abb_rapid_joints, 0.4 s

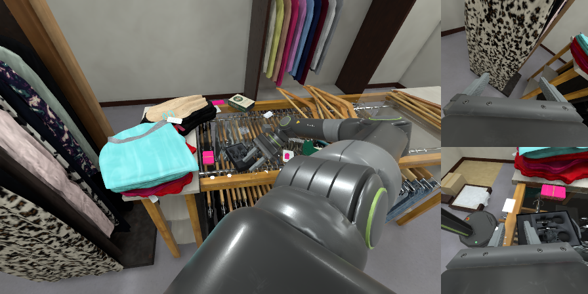R joints -28 72 80 -45 64 -108, 310 -524 44, 36 67 -65, 88 -47 0, 41. L joints 0 26 99 -122 45 -15, 550 286 30, 76 -43 -49, -31 -90 32, 110. Torso joints 871. Camera 103 -66 634, 43 -56 -71, -79 -61 0
T_ROB_R: MoveAbsJ [-28.2,72.1,80.4,-45.1,64.0,-108.2], vmax, fine, tool0;
T_ROB_R: g_MoveTo 40.8;
T_ROB_L: MoveAbsJ [0.2,26.2,99.5,-121.7,45.3,-15.4], vmax, fine, tool0;
T_ROB_L: g_MoveTo 110.0;
Set_torso [871.1];

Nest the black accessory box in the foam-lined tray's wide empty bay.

T_ROB_R: MoveAbsJ [-30.2,75.0,81.8,-41.7,62.9,-108.8], vmax, fine, tool0;
